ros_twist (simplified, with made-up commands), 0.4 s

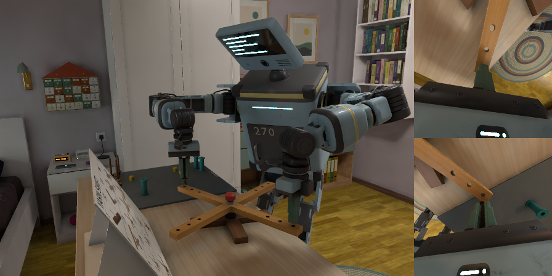R 492 -201 109, -1 -2 -100, 64 -77 1, 9. L 587 235 88, 0 -1 -100, -98 18 0, 0. Base. Camera 1341 469 482, -81 -54 -22, -55 84 -3

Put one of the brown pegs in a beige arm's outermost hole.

right_twist: {linear: {x: 0.016, y: 0.007, z: -0.006}, angular: {x: 0.01, y: -0.03, z: 0.00}}
right_gripper: {position: 0.000}
left_twist: {linear: {x: 0.000, y: 0.000, z: -0.006}, angular: {x: 0.00, y: 0.00, z: 0.00}}
left_gripper: {position: 0.000}
cmd_vel: {linear: {x: 0.000, y: 0.000}, angular: {z: 0.000}}
